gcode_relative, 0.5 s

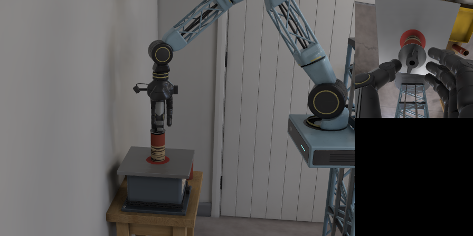R 688 -4 324, 0 0 -100, -4 -100 0, 48, tips 0 -37 176, 30 35 178, 0 35 178, -30 35 178. Camera 628 1777 952, 0 -95 -32, -100 0 1

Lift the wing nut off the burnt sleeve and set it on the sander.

G91 G1 X8.3 Y3.5 Z0.5 A0.0 B0.0 C0.0 S48.6
